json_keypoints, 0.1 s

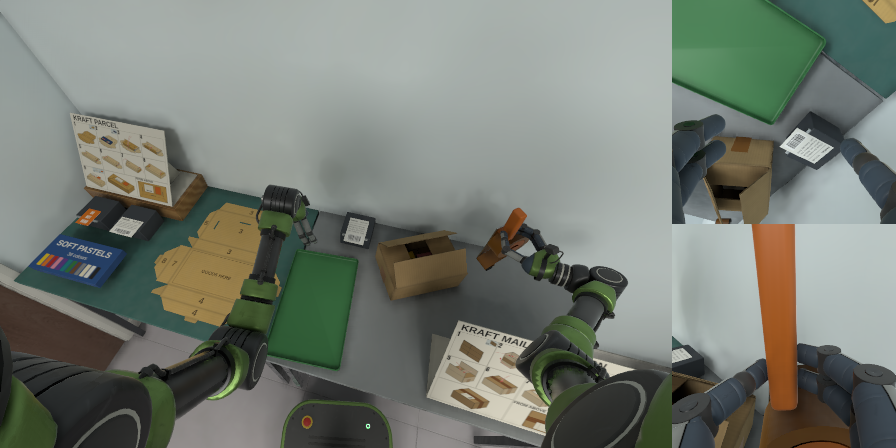R 616 -474 310, 91 41 -7, 41 -87 26, 16, tips 0 -18 145, 12 16 146, -12 15 145. L 640 125 259, 7 -25 -97, 96 27 0, 95, tips 0 56 146, 12 -56 147, -12 -56 147. Base. Camera 110 8 1009, 59 3 -81, 6 -100 0
{"right": {"points": [506.4, -523.2, 318.1, 608.2, -458.6, 305.1, 622.9, -489.7, 314.4], "thumb": [0.0, -17.6, 144.9], "index": [11.5, 15.7, 145.9], "middle": [-11.5, 14.7, 145.5]}, "left": {"points": [631.4, 155.3, 375.0, 695.4, 140.6, 259.2, 584.2, 109.7, 259.2], "thumb": [0.0, 56.5, 145.9], "index": [11.5, -56.1, 146.9], "middle": [-11.5, -56.0, 146.6]}, "base": [0.0, 0.0, 0.000]}

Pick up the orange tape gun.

{"right": {"points": [505.7, -524.2, 318.4, 610.6, -466.1, 307.7, 619.2, -484.2, 313.2], "thumb": [0.0, 8.5, 132.8], "index": [11.5, -7.5, 135.0], "middle": [-11.5, -6.5, 135.3]}, "left": {"points": [630.7, 154.3, 375.5, 695.0, 140.0, 259.6, 583.4, 109.0, 259.5], "thumb": [0.0, 56.9, 146.1], "index": [11.5, -56.3, 146.9], "middle": [-11.5, -56.2, 146.0]}, "base": [2.4, 21.6, 0.002]}
